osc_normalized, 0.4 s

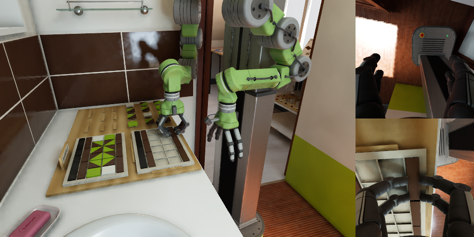R 268 43 21, 1 1 -100, -98 21 0, 17, tips 18 -18 130, 18 15 131, -18 16 131, -18 -17 131. L 125 200 6, 0 0 -100, 0 -100 0, 126, tips 18 74 147, 18 -74 147, -18 -74 147, -18 74 147. Base. Camera 582 801 456, -37 -83 -41, -91 41 -2

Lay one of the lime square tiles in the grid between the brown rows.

[0.004, -0.004, 0.053, 0.000, 0.000, 0.000, 0.34, 0.000, -0.075, 0.016, 0.000, 0.087, 0.001, 0.000, 0.080, 0.001, 0.000, -0.076, 0.000, 0.000, 0.000, 0.000, 0.000, 0.000, 0.000, -1.00, 0.000, 0.000, 0.000, 0.000, 0.000, 0.000, 0.000, 0.000, 0.000, 0.000, 0.000, 0.000, 0.000, 0.000, 0.000]
